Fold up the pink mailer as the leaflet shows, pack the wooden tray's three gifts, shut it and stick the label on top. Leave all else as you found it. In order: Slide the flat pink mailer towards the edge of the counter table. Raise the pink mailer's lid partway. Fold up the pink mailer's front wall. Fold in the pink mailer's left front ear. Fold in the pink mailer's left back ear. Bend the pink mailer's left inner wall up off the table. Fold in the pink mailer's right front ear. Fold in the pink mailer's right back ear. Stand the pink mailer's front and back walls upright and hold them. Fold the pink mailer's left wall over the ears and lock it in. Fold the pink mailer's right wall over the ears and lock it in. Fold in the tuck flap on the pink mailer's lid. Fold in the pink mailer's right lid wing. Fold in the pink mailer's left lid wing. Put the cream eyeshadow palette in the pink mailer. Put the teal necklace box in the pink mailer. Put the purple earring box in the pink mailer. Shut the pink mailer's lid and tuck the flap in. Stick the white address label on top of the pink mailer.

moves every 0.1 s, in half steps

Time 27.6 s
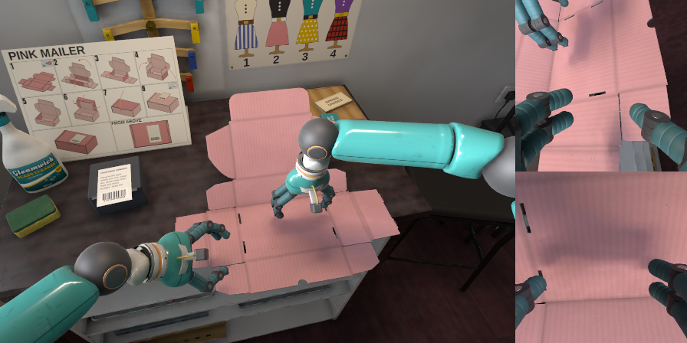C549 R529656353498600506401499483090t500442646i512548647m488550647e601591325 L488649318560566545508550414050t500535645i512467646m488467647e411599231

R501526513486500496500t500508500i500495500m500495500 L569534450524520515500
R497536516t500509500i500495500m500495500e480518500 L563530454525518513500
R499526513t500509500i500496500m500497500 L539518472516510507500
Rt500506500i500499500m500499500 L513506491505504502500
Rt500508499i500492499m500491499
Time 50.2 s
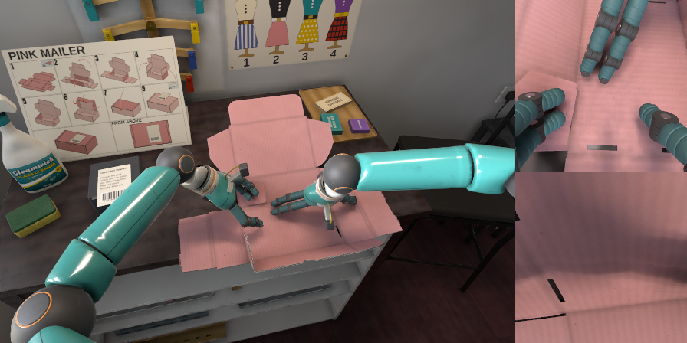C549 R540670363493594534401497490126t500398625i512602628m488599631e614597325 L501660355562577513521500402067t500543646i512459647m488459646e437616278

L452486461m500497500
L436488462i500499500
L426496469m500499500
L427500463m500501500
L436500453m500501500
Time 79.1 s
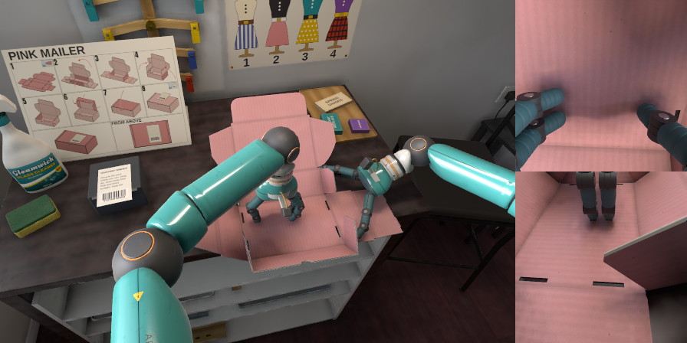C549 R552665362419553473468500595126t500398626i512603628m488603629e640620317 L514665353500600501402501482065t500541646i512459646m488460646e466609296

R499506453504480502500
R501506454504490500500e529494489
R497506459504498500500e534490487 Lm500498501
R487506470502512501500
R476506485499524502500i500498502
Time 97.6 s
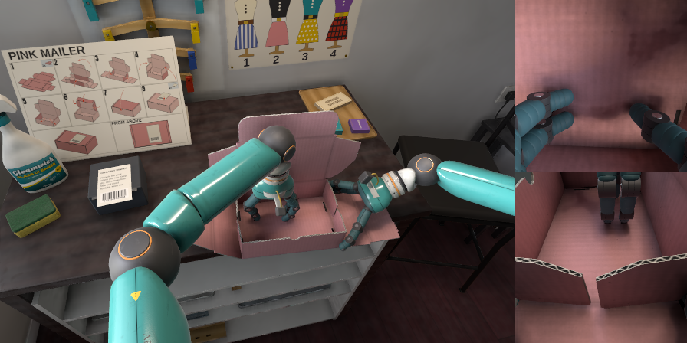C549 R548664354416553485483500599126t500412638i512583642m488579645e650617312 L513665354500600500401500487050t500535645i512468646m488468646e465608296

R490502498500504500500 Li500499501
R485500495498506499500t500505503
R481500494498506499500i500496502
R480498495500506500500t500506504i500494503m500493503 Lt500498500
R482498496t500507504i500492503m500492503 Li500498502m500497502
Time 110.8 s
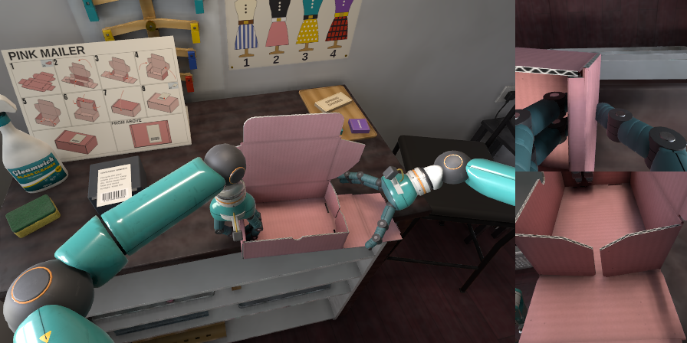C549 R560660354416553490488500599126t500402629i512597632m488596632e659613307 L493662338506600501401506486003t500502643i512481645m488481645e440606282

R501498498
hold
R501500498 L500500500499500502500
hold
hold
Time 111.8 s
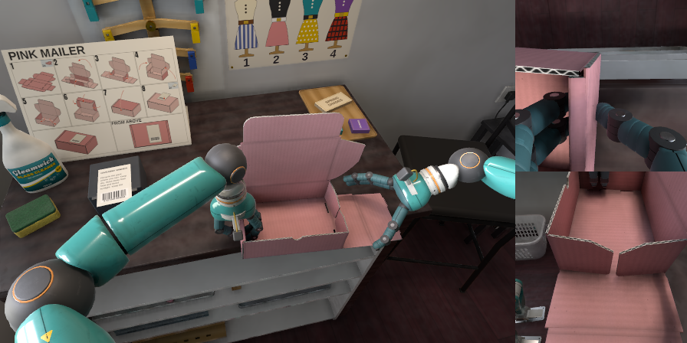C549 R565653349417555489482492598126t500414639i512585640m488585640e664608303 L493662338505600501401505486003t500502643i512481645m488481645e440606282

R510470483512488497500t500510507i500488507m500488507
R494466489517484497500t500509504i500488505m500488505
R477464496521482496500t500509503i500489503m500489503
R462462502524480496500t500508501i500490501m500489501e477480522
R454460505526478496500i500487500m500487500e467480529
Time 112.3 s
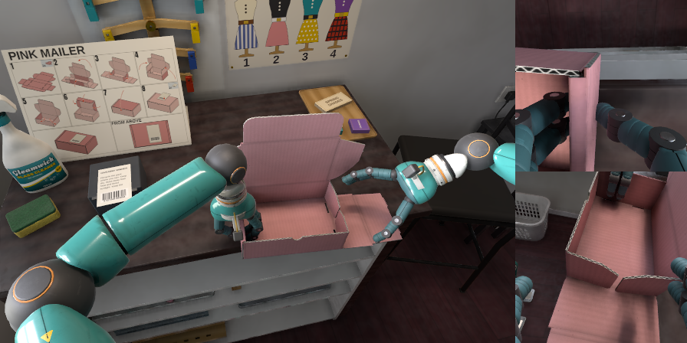C549 R561644347421560487467476591122t500429646i512568647m488568647e663602304 L493662338505600501401505486003t500502643i512481645m488481645e440606282

R451462506528478495500t500504500i500488500m500489500 Lt500483491i500516494
R448468507527478495500t500509500i500489500m500489500
R444478508527478495500t500509500i500488500m500488500
R441486509528478495500t500509500i500488500m500488500
R439498508528478497500t500508499i500488500m500489500 L500500500
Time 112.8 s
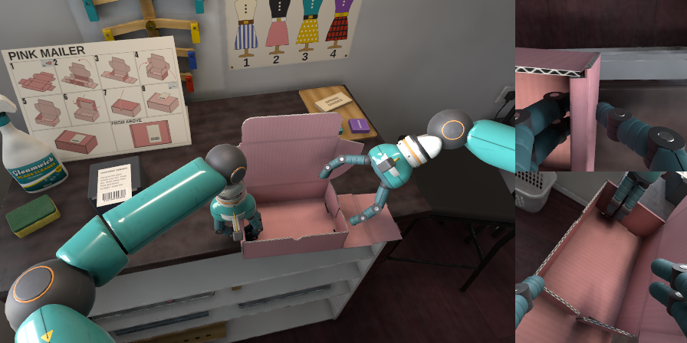C549 R547637349427567488448456573093t500440646i512550647m488550647e651600313 L493662338505600501401505486003t500502643i512481645m488481645e440606282

R435504508528480497500t500508499i500490500m500490500
R435508508527480495500t500509500i500495500m500495500e443494529
R435508508527478495500t500509500i500496500m500496500e439492527
R437508509527478495500t500510500
R435510508528478495500t500501500i500497500m500497500
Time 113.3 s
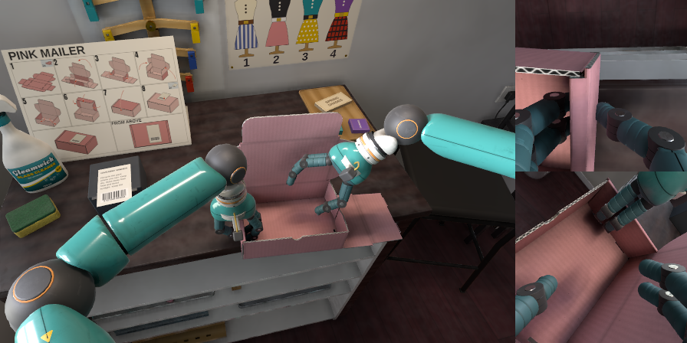C549 R529639351432573491432443547072t500453646i512541647m488541647e634600321 L493662338505600501401505486003t500502643i512481645m488481645e440606282

R435510508528480495500t500509500i500490499m500490499
R437512509528480497500t500504500i500499500m500499500
R439522510526478496500t500508500i500496500m500496500
R440534510527480495500t500501499i500505500m500505500
R441542513527480495500e439508508
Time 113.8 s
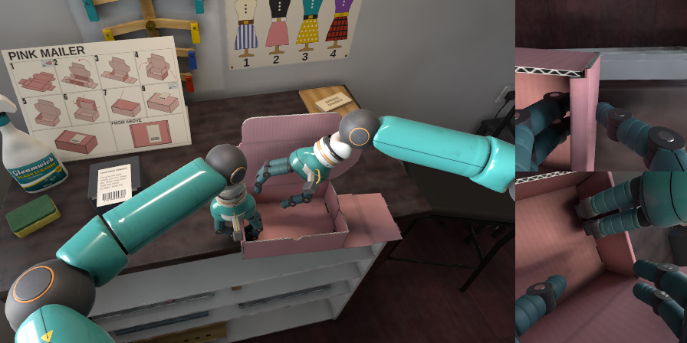C549 R513643353437577496424438520060t500460646i512537647m488537647e617602325 L493662338505600501401505486003t500502643i512481645m488481645e440606282

R447542511524482496500t500498500i500504500e443510505
R466528507514488498500e466510502 L500500500
Re489502500
hold
hold
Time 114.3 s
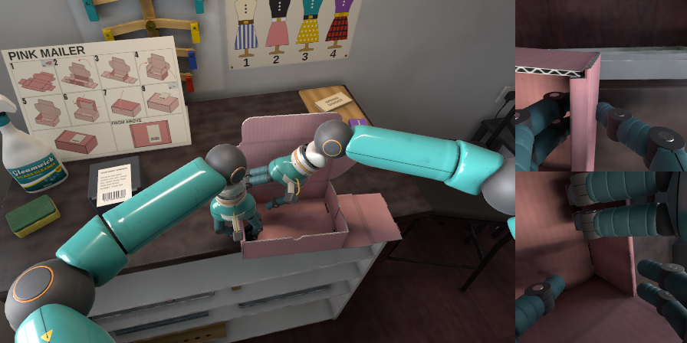C549 R504650355439579501421439502065t500458645i512540646m488540646e609603326 L493662338505600501401505486003t500502643i512481645m488481645e440606282

hold
R498512499502502501500
R498522499
R500526500
R500522500
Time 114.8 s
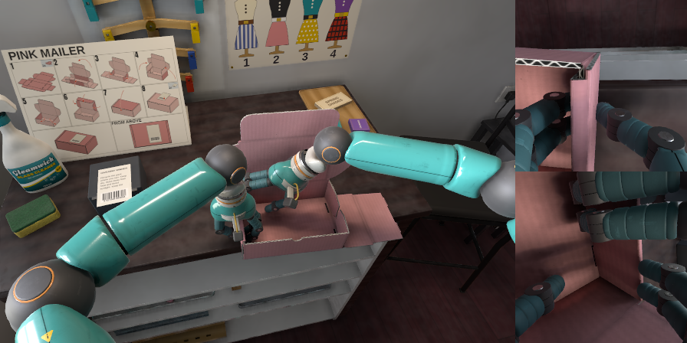C549 R503654355438579502422438502066t500458646i512542646m488541646e609605326 L493662338505600501401505486003t500502644i512481645m488481645e440606282

R500528500
R500534500m500498501 Lt500481489i500518493m500517494
Ri500494501m500495501
Ri500490501m500492501
R503522503i500487501m500488501
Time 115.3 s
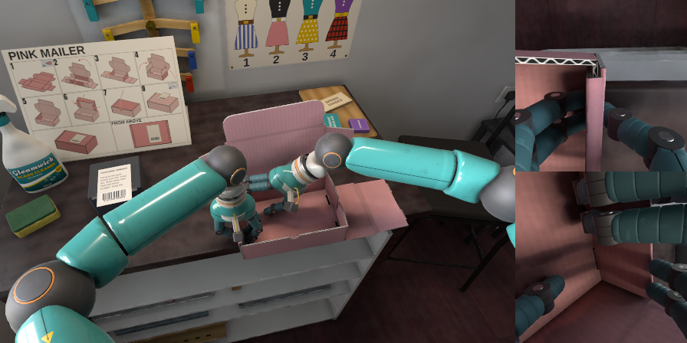C549 R503656355436577502423436501074t500458646i512550646m488549646e610607325 L493662338505600501401505486003t500503644i512482645m488482645e440606282

Ri500485501m500486501 Lt500479487m500515494
Ri500483500m500485501
Ri500482500m500484500
Ri500481500m500483500 Lt500481489i500516494m500514496
R505528502i500480500m500482500 Lt500485492i500513496m500511497
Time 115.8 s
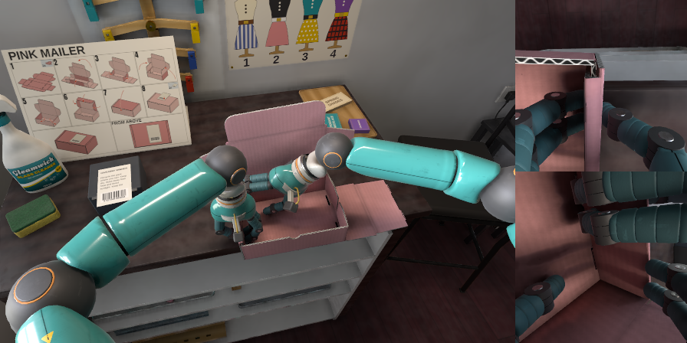C549 R503655355435576502424435501071t500458646i512547646m488546646e610607325 L493662338505600501401505486003t500503644i512482645m488482645e440606282

R505534502i500480499m500482500 Lt500488494i500511497m500508498
Ri500480499m500481499 Lt500489495i500510497m500507498
Ri500479499m500481499 Lt500491496i500509497m500507498
R505534502i500479499m500480499 Li500508497m500506498
Ri500478498m500479499 Lt500492496
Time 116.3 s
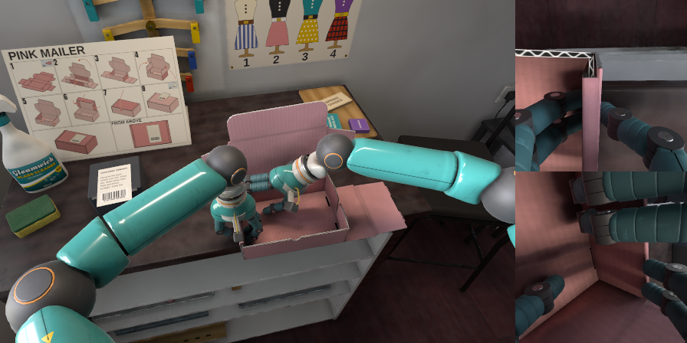C549 R503655355434575502425434501069t500458646i512544647m488544646e610608325 L493662338505600501401505486005t500503645i512481646m488481646e440606282

Ri500478498 Lm500505498
Ri500478498m500479499 Li500507497
Ri500478498m500479498 Lt500493496
Ri500478498m500479498
Rm500479498 Lt500492497i500508497m500506498
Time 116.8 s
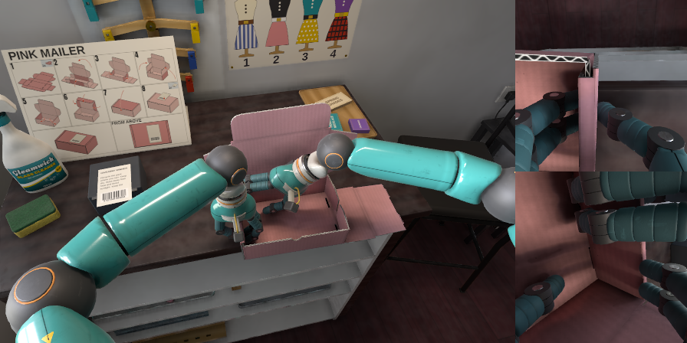C549 R503655355434575503425434501067t500458646i512541646m488542646e610608325 L493662338505600501401505486005t500503644i512480646m488480646e440606282

Rm500479498
Ri500479498 Lt500494498i500507498m500505499
R504532502 Lt500498498i500503499m500502499
R506524501 L499496502499500502500t500501500i500499500m500499500
R506516501 Lt500502500i500498500m500498500
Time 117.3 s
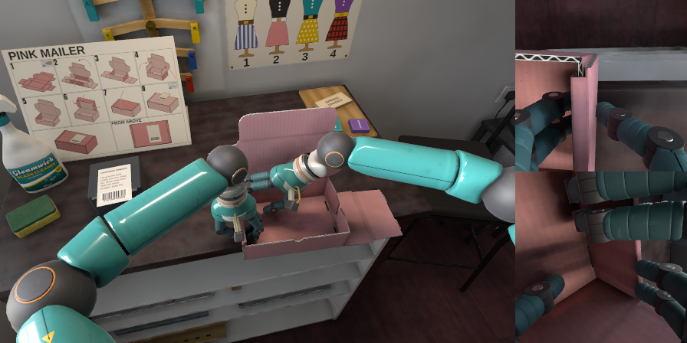C549 R503654355434575503425434501062t500458646i512537646m488537646e611607326 L494662338505600501401505486007t500503645i512479646m488479646e441606283

R504510500m500484499 L499496502500500504500t500503500i500497500m500497500
R504502500i500485499m500485499 L499496502t500505500i500497500m500496500
R506496501i500488499m500488499 L499496502498500504500t500518500i500489500m500490500
R506492501i500492499m500492499 L499498502498500504500t500522501i500488500m500489500
R504486502i500495499m500503500 L502498501
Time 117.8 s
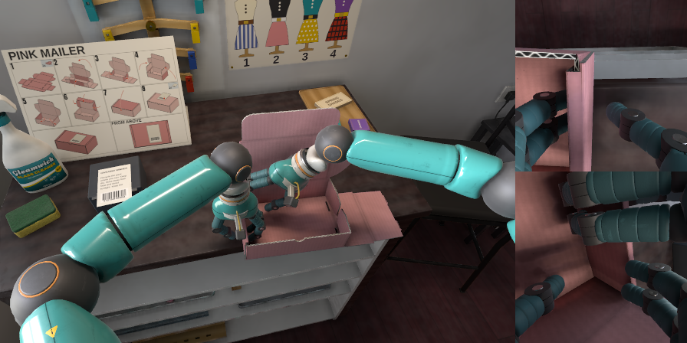C549 R504652355438578502422438502052t500458646i512528646m488525646e610605326 L493661338501600500401501486030t500517645i512470646m488470647e442605284

R500488500i500500499m500513501 L500500500499500502500i500497500m500497500
Ri500510501m500515501 Lt500504500i500502500m500502500
Ri500513501 Li500505500m500505500
Ri500512501 Li500506500m500506500
Ri500508500 Li500506500
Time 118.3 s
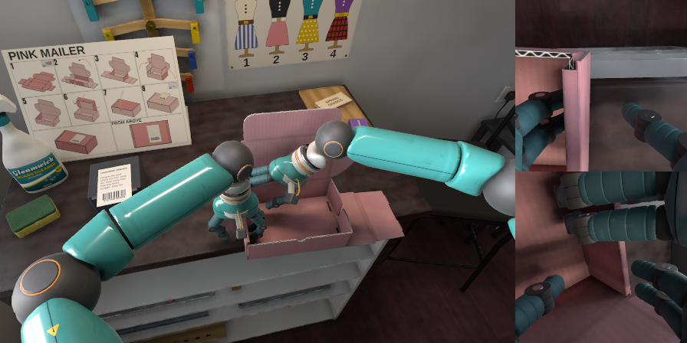C549 R504650355438579502421438502063t500458646i512536647m488539647e609603326 L493661338500600500401500486041t500528646i512469646m488470647e442604284

R500502500 Li500504500
L501504498
L501506498
hold
hold
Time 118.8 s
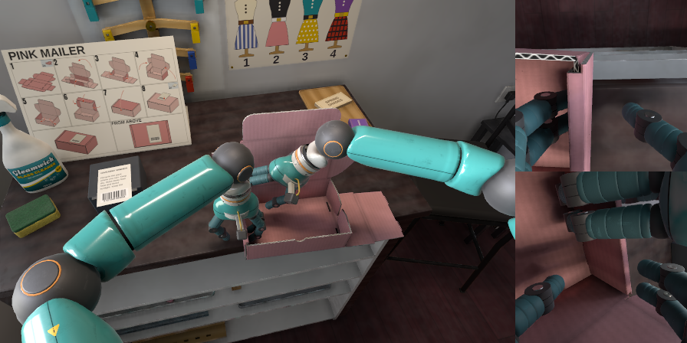C549 R504650355438579502421438502065t500458646i512540647m488540647e609603326 L493661338500600500401500486038t500528646i512473646m488473647e442605284

hold
R529490494492512503500t500505500i500495500m500495500e536490499
R560480490481522507500e571484495 L500500500
R572474491479526508500t500505500i500495500m500495500 L502492501
R569476489477526507500t500505500i500495500m500496500 L504482502
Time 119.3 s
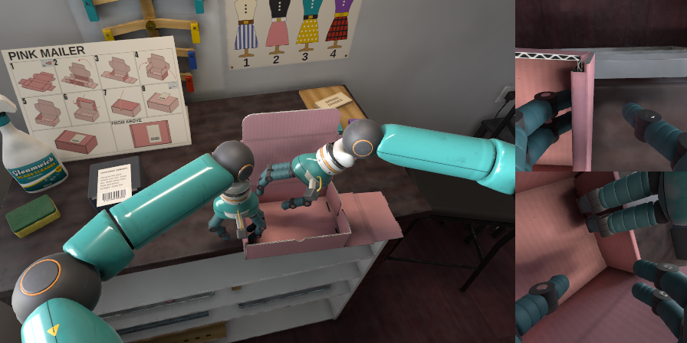C549 R516645353435576502426436523056t500463646i512536647m488535647e621601325 L494660338500600500401500486038t500528646i512473646m488473647e442604284

R566478490477524507500t500506499i500496499m500495499 L506466505
R565486492478524505500t500503500i500498500m500498500 L507452508
R565490497478524505500t500506499i500496499m500495499 L509444509
R564496498477524507500t500499500i500500501m500501500 L507446508502498501500
R564500498479526508500m500501500 L495460511501492503500
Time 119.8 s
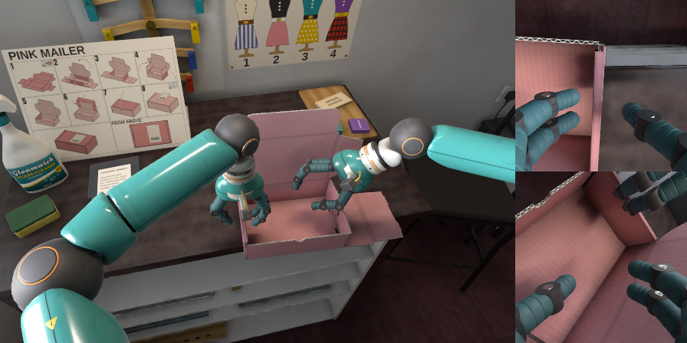C549 R534642352431572503439440552047t500468645i512532646m488531646e640600319 L495646340500600501401500485038t500528646i512473646m488473647e445598286

R564500498479526508500e560492470 L480474515499484502500
R564500500478524505500 L476494515500482500500
R562498499478524505500 L477512512500484500500
R564500500479526508500 L486522507
R562500499479524508500 L495526502500498500500
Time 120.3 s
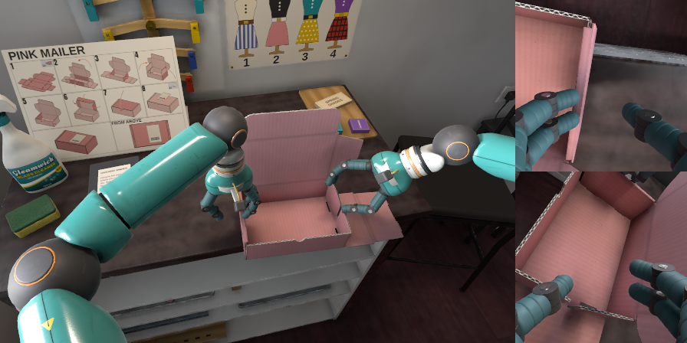C549 R550641352427568506457448574050t500466645i512533647m488533646e656598309 L490647343500600500404500473038t500528646i512473646m488473647e444598285

R564498498478524505500 L500530500
R560500499480524506500 L498536499
R534502502488514503500 L496536498
R507502503496504500500 Lm500496504
Lm500494506
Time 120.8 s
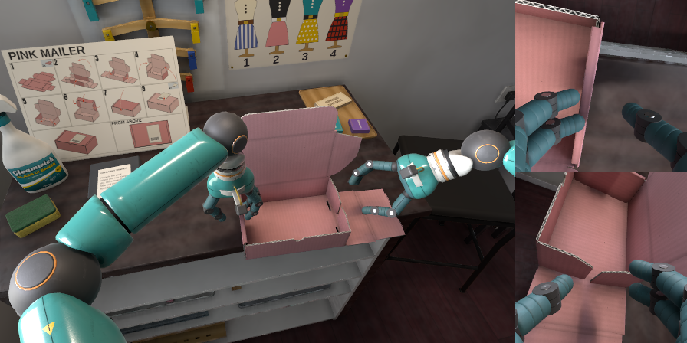C549 R562641352426566508472458586050t500466645i512533647m488533646e665597302 L491649343502600502404502473034t500528646i512473646m488479642e444599285

Lm500492507
Lm500489507
Lm500485508
R500496504 Lm500481509
R499496506 Lm500477509
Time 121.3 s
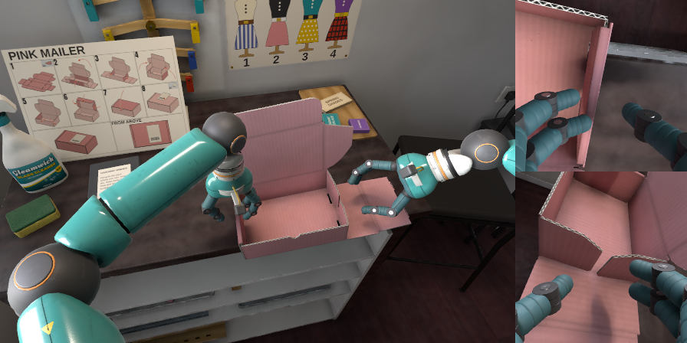C549 R562641352426566508472458586050t500466645i512533647m488533646e665597302 L491649343501600503404502473032t500528646i512473646m488484642e443599285

Lm500475509
Lm500473509
Lm500473508
Lm500478506
Lm500479505
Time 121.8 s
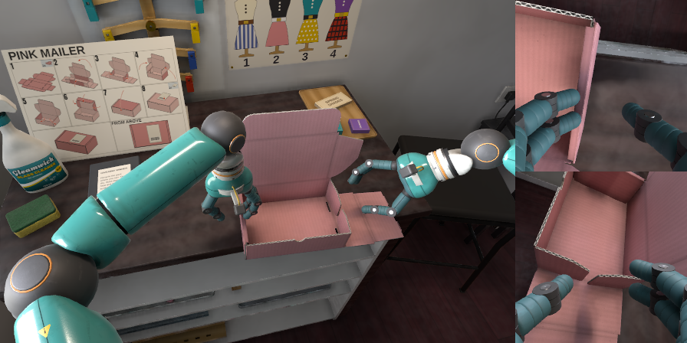C549 R562641352426566508472458586050t500466645i512533647m488533646e664597302 L491648343502600503404503473037t500528646i512473646m488474646e443599284

R508502501497504501500 L496526498t500506500i500494500m500472503e505500504
R526508496489512504500 L496504498m500471503
R538512493485516504500 L507490503t500506500m500471502
R542512490485518504500 L527478512497504503500m500492499
R541510488487518505500 L545474518499510502500m500513497
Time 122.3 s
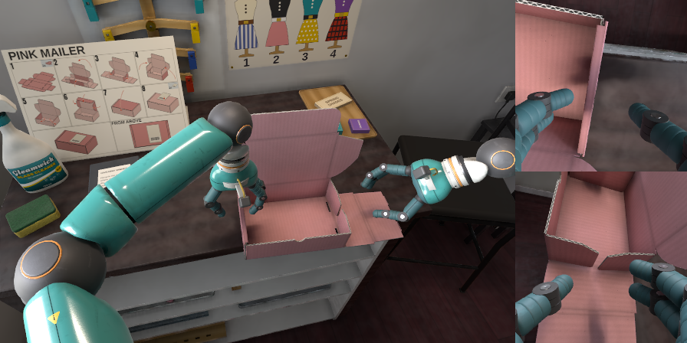C549 R570643350425565511485467593050t500466645i512533647m488533646e670596296 L494644345501600501403501475058t500534646i512467646m488449649e446597287

R541516488485518504500 L562492524499514502500m500519497
R542518490484518506500 L569506531499514502500
R542518490484516506500 L567512532500514500500m500508499
R541516488485516504500 L551524523500510500500
R541516488485518504500 L529544513
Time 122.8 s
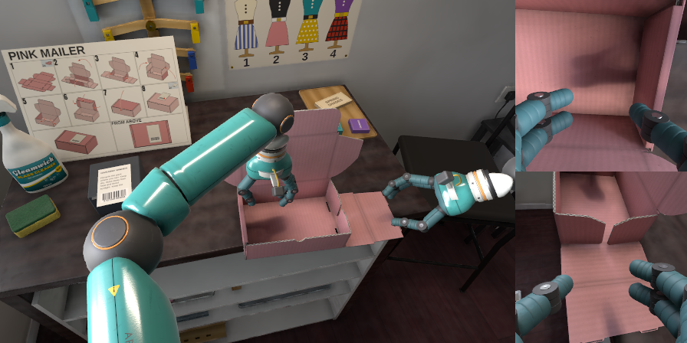C549 R582647347423563514502480598050t500466645i512533647m488533646e676593287 L510647352500600500401500486050t500534646i512467646m488467647e462597295

R539520487485518504500 L514560508500502500500
R538526484485516504500 L508568506
R538534480485516504500 L506564505e504526500
R538542473487516505500 L503554503
R537546471488516503500 L502542501
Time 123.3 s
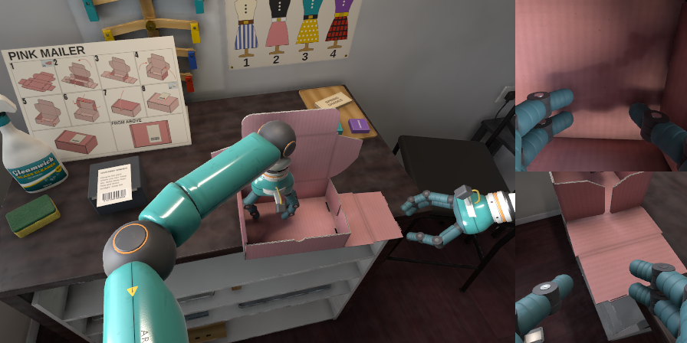C549 R592656342423561518519494598050t500466645i512533647m488533646e681590279 L512663353499600500401499487050t500534646i512467646m488467647e465604296

R536550470488514503500 L501536498
R528540477490510502500 L500526500
R514522489495506502500 L497518501500500500500
Lm500499501
Li500498501
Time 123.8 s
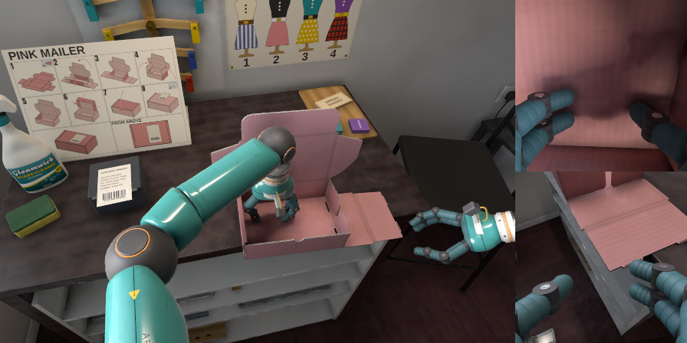C549 R597662338423561520526500597050t500466645i512533647m488533646e682590275 L512665353500600501401500487049t500535645i512468646m488468646e465606296

Lt500499500m500498501
hold
L497518501
hold
R499502502 Li500497501
Lt500499501
Li500497502m500497502
hold
R501504503
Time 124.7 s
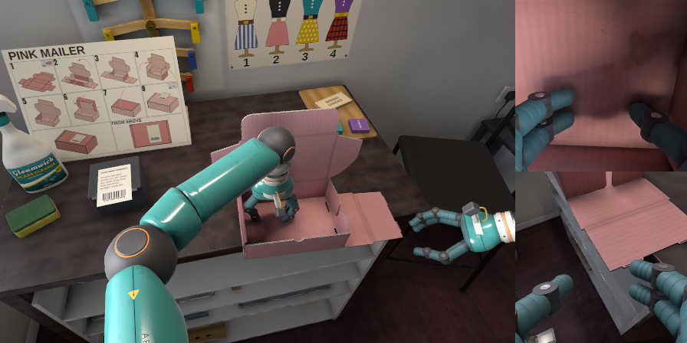C549 R597663337423561520525500597050t500466645i512533647m488533646e682590275 L512665353500600501401500487049t500534646i512468647m488468647e465606296

R499518502 L497520501i500496501
R497534503 L497522501
R497542503e495522515
R495542502 L497524501m500496501
R483534503
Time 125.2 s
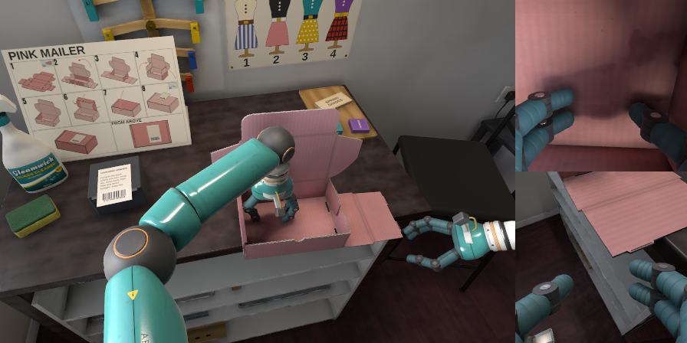C549 R596672337423561520525500597050t500466645i512533647m488533646e682595278 L512665353500600501401501487049t500534646i512468647m488468647e464607296

R473526501499500497500 L498526499i500496501
R460512502
R453496503 Li500495501
R467472505
R488452508500498500500
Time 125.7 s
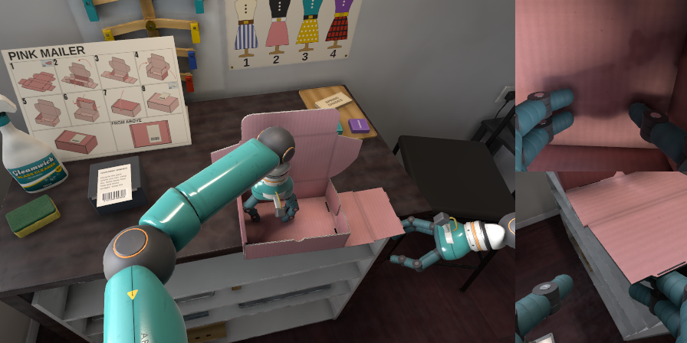C549 R587670337424562520525500597050t500466645i512533647m488533646e679597283 L512665353500600501401500487049t500534646i512467647m488467647e464607296

R500446515500490500500 Lm500496501
R501452522500480500500i500500499
R500460524504474500500
R497466521509470500500
R494472517514468498500e489502519
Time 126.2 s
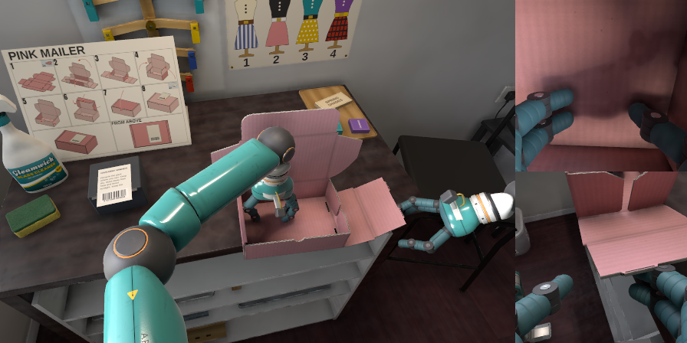C549 R587658341422562506504495600050t500466645i512532646m488533646e678595285 L512665353500600501401500487049t500534646i512467646m488467647e464607296

R493476515517468497500e486498522
R492478514517468497500e486502522 Li500495501
R492478514519468497500e490508517 Lt500501500m500496501
R491482511520472496500e491508516
R489484510522472495500i500502501e492502514 Lm500495501
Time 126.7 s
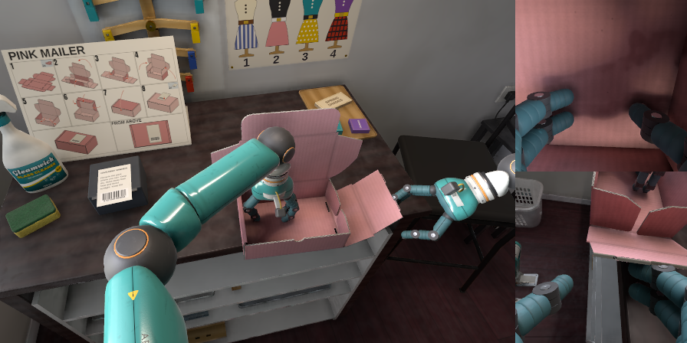C549 R585652344424565495475477594050t500466645i512532646m488533646e675596290 L512665353500600501401500487049t500534645i512468646m488468646e464607296

R487482509524472496500e488500517
R485484509523474497500e489500515 Li500494502
R485484509523474497500
R486484507524472496500
R484486506524472496500
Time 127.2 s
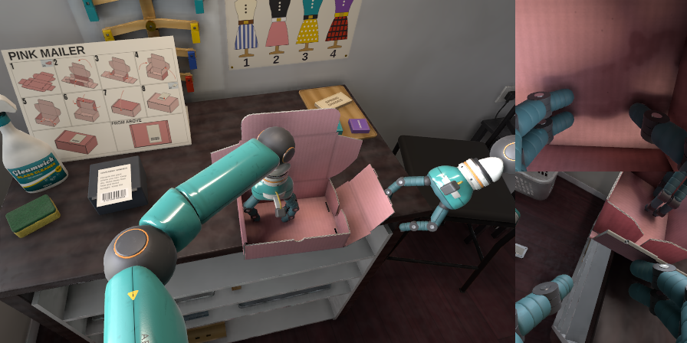C549 R581648345428569491451459576051t500466645i512534647m488533646e672596294 L512665353500600501401501487049t500534645i512468646m488468646e464607296

R481486507524474496500
R479486508524474496500i500499500 Li500493502m500494501
R477488507522474495500
R474488508522474495500
R475488506524474496500
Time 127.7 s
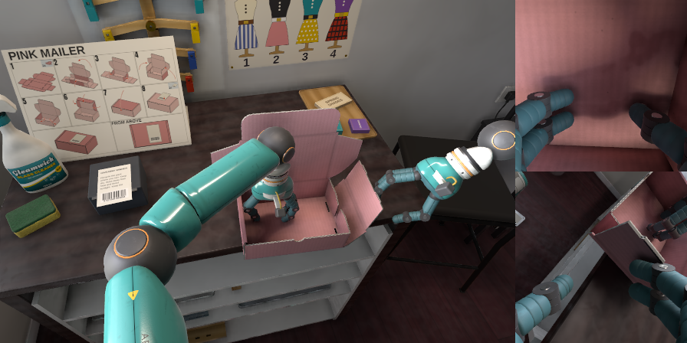C549 R576644346434574490434448554050t500466645i512533647m488533646e667597299 L512665353500600501401501487049t500534645i512468646m488467646e464607296

R474488508524474496500
R474490508524474496500
R473490507524472496500 Li500492502
R473492505522472495500
R469492506520474494500e474494523 Lt500500501m500493501
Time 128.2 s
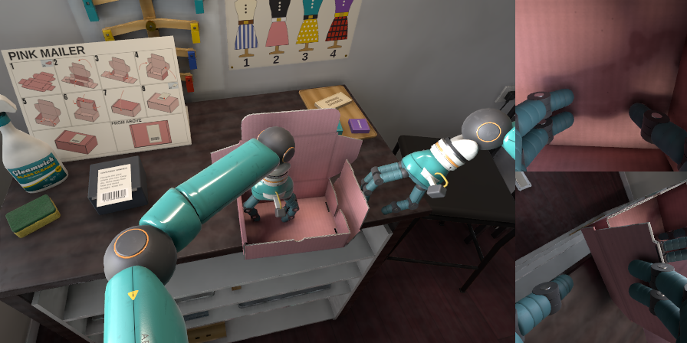C549 R568641347440580492421442519050t500466645i512532647m488533646e662597305 L512665353500600501401501487049t500534645i512468646m488467646e464607296

R466494507520472494500e469492525
R464496506521472492500
R463500505519474491500 Lt500501501
R459510503513480491500i500502499 L500526500
R455520502509488489500
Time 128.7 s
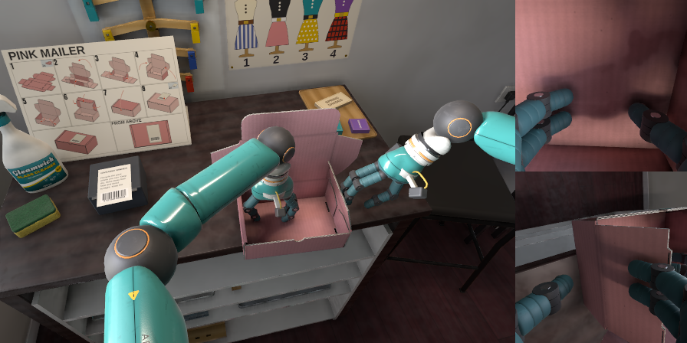C549 R558641348448585493415448490050t500466645i512532646m488533646e652596312 L512665353500600501401500487050t500534646i512467646m488465646e465606296

R457532498506496483500i500502500 Li500492502m500496502
R460544497504500477500
R465552500504500471500i500501501 Lm500497501
R471554500503500469500m500500501
R480550500504500467500 Lt500502500m500497501
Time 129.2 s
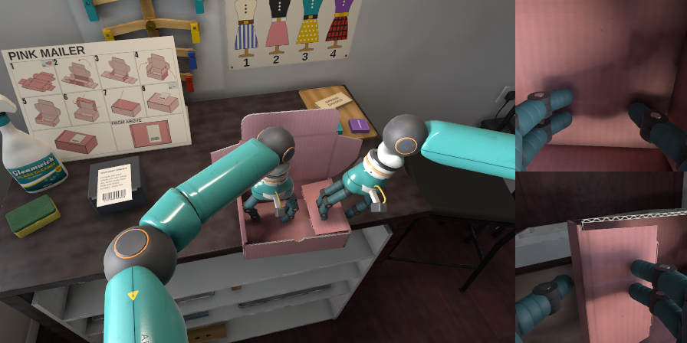C549 R549653346471596496405471487051t500466645i512534647m488533646e637597320 L512665353500600501401500487050t500534646i512467647m488466647e465606296

R488542501504500467500i500499500
R497522503503500479500
R501510503 Lm500497501
Ri500499500
Ri500498500 Li500491501m500498501
